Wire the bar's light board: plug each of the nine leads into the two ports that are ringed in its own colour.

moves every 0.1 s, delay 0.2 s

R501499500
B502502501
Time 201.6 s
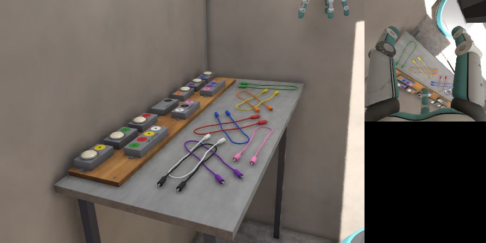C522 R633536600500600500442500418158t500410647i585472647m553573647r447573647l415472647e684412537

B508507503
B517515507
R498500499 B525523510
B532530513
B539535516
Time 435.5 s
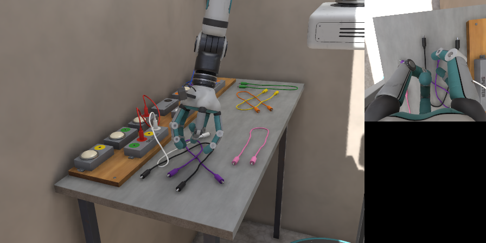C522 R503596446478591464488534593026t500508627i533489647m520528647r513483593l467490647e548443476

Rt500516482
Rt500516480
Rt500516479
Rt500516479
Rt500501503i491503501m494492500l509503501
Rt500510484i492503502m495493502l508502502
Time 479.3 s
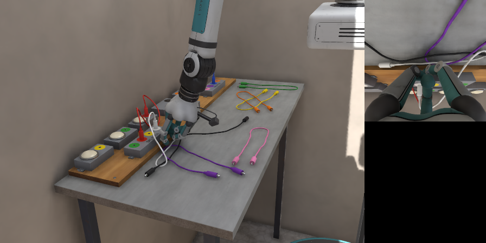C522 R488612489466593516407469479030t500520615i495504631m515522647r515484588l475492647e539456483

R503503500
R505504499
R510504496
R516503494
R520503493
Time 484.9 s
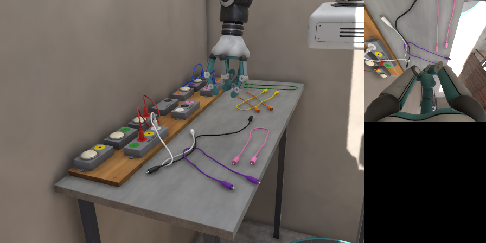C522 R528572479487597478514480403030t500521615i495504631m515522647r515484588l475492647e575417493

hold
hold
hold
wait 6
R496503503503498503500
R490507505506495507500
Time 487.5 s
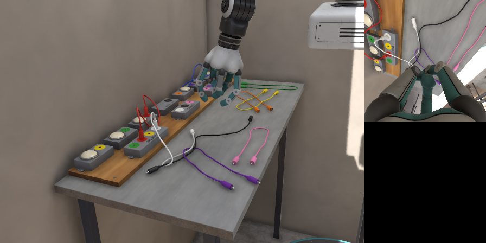C522 R520579484475597504544515412030t500521615i495505631m515522647r515484588l475492647e569422486

R486512506518490496500
R483514507519490493500
R482517508518491490500
R482520507516493488500
R485521507512496488500
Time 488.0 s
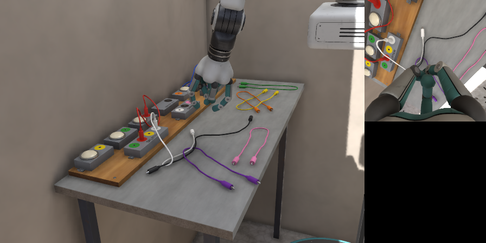C522 R513584487479594526559533426030t500520616i495505630m515522647r515484587l475492647e560429479

R489522505506499492500
R494518504502500496500
R498509502i490500489
hold
hold
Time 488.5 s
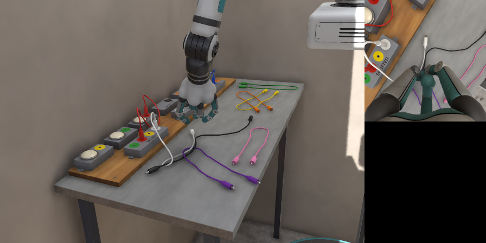C522 R506595490493591541569534436030t500521615i495505631m515522647r515484588l475492647e548444474

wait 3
Ri490501489
hold
hold
Rt500505493i492500492m495493501l508503501
Rt500505492i490500488
Rm495493500l508503500
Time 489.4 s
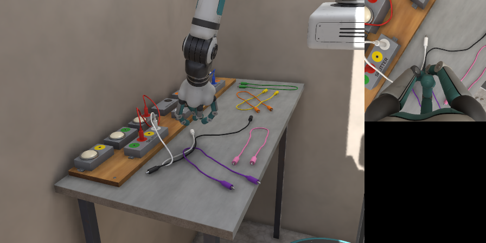C522 R506596490493591541569534436030t500521615i495505631m515522647r515484588l475492647e548445474

Rm496494499l507502499
Ri490500488
Rl503501499
hold
Ri490500488m500499499
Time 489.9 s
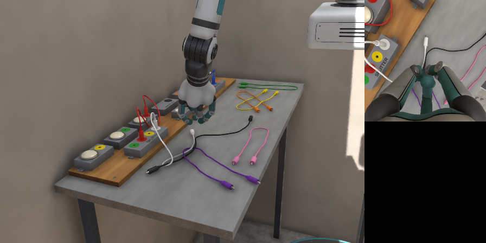C522 R506596490493591541569534436023t500521615i494505629m509513647r515484586l485495647e548445474

hold
Ri489500488
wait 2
R501502504
R500505509
R499509515i490500488
R499511519500501501500t500505493i490500488
R499513520
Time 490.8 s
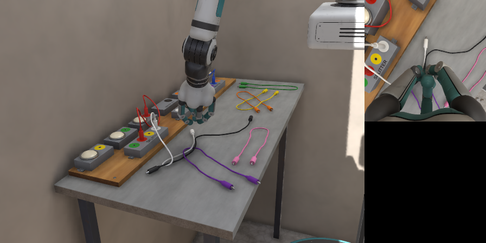C522 R505598492493591541569534436022t500521613i495505630m508511646r515484587l486496647e547446475

R499514520500502501500
R498515520500503500500
R498515520500503500500t500505494
R498516517500503500500i490500488
R499516514500504500500
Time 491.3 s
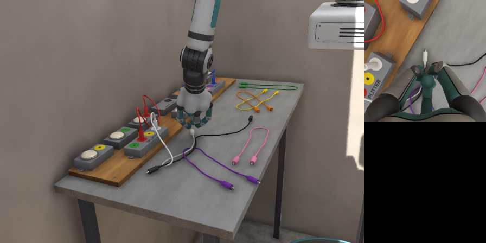C522 R504606503494591542567534434022t500521614i495505629m508511646r515484587l486496647e542452481

R501514509i490500488
R501510504
R501508500t500505493i489500488
R501506499
R502504500m499501501
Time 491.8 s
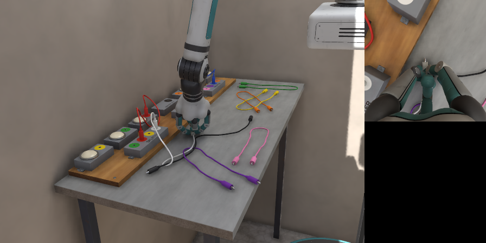C522 R503613508496591542564534431022t500521613i495505630m509511646r515484587l486495647e538459485

Rm497503502l497503502
Rt500505494m495506502l496505502
Rm494508503l494506503
R501504501t500504495i491499491m489496498l507508498
Ri490500489m486489489l515509489
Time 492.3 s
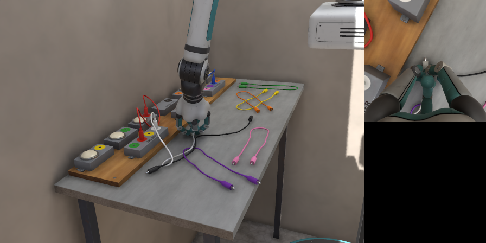C522 R503613508496591542564534431022t500521614i495505630m509509646r515484587l488494646e537460485

Rt500504494m487490489l514509489
Ri490500489
Ri490500489m487493492l511509492
Ri490500489
Rt500504495
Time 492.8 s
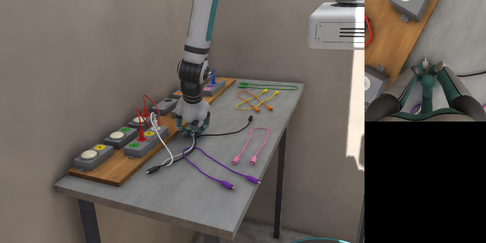C522 R503614507496591542564534431020t500521614i495505630m509507645r515484587l490494645e537460485

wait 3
R502499501
R503496501500501500500
R508491498500506500500
R514487494500512501500
R518487490499520502500
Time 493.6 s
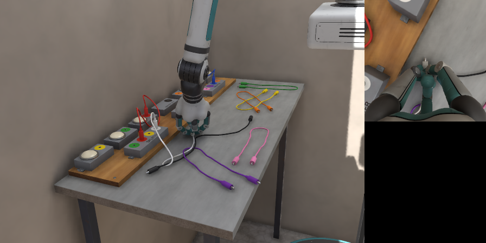C522 R503613508496591542564534431020t500521614i495505630m508509646r515484587l489495645e537460485

R521490489499527502500
R521494489499530502500
R520496490499530501500
R520497490498530501500
R520497490498531500500
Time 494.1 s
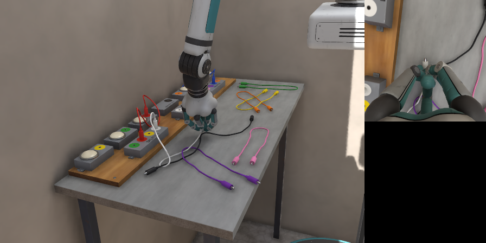C522 R512608503509591540532535412020t500521615i495505630m508509646r515484587l489496646e540455482

R521499490499531499500
R521501490499530498500
R522506490499527497500
R522510490499524496500
R515510493500515497500
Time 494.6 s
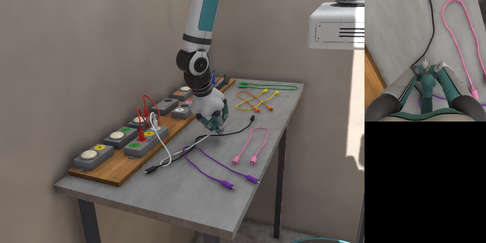C522 R523608496529592527480533408020t500521614i495505631m508509646r515484587l489496646e540454484

R506508498
R502505500
R501503501
hold
hold
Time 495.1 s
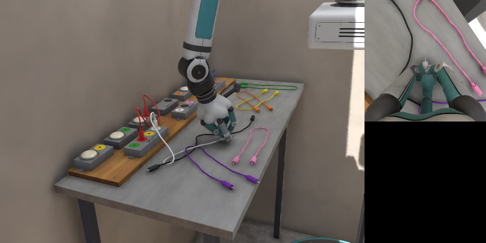C522 R529613493538591519461534415020t500521615i495505630m508509646r515484587l489496646e538459485

hold
Rm504506500l493498500
Rt500503496m505507500l492497500
Rl492497500
Rt500504496i490500488l496499501
Rt500504496m499499501l501501501
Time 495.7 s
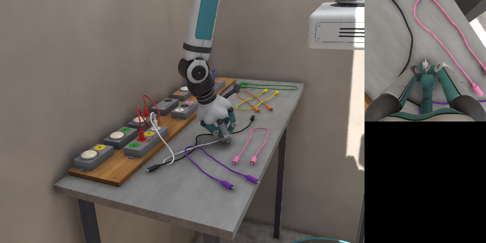C522 R529613493538591519461534414023t500521614i495505630m510513645r515484587l485495645e537459485

Rt500504496i490500488l503502501
Rl504502500
Rm497497500l505502500
Rm498499500l504502500
Rm499499500l501500500
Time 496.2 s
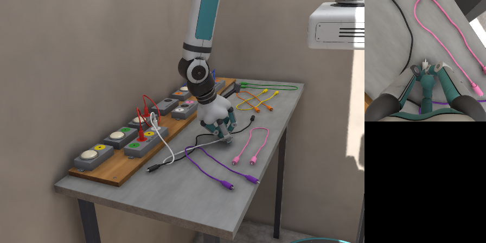C522 R529613493538591519461534414024t500521616i495505629m511514646r515484587l484495646e537459485

Rl499500500
Rl498499500
Rm500501500
hold
R501498499
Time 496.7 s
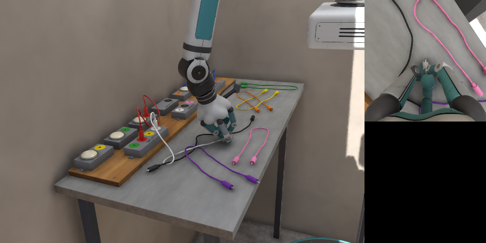C522 R529613493538591519461534414023t500521616i495505630m509512646r515484587l486495646e537459485

R499489494500502502500
R496478487500506504500t500503495
R493472478500515505500
R490473471500524505500
R488478468499529505500
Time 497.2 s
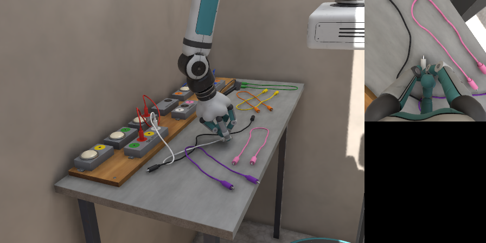C522 R528609490536592518457533416023t500521614i496505631m509513646r515484588l485495647e540455483

R488482468499530504500
R488485468498530502500
R488487468498530501500t500504496
R489489469497531500500t500504497
R489490469497531499500
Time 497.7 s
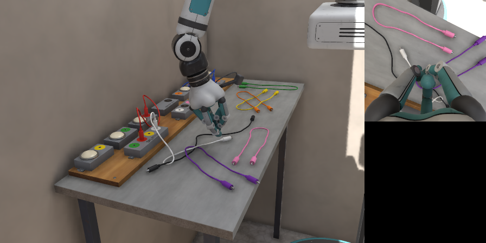C522 R521598473533594500420528447023t500521614i495505630m509513646r515484587l485495647e545447481

R487491468496530498500
R487492467496529497500
R488496467496527496500t500503495
R489499469496523496500
R492505475497514497500
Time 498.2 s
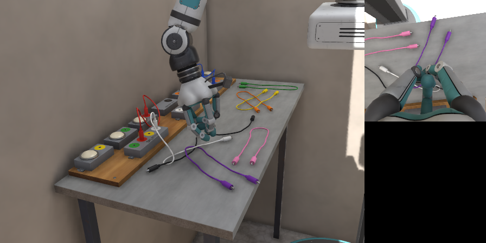C522 R514593455530593478405529496024t500521615i496505631m509513646r515484588l485495647e545446479

R494509483498506499500
R498508491
hold
R501499500t500504496
R501498501500500500500t500504497
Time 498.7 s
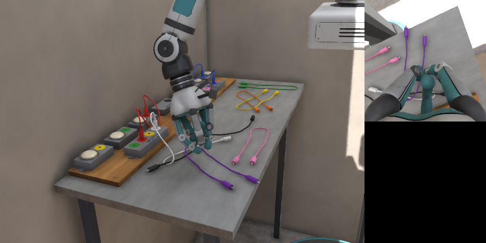C522 R509596443528591468408534517023t500521614i495505630m509513646r515484587l485495647e543451475

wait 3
Rt500503495
hold
hold
R504502498500501501500
R507505495499503501500
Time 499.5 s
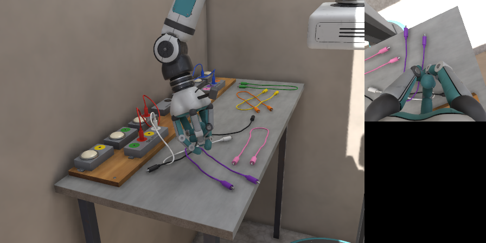C522 R509596443528591468408534517023t500521614i495505630m509513646r515484587l485495647e543451475

R512508490499504501500
R515511487499505501500t500504496
R516514485500504501500
R516515485500502501500t500504496
R515514485
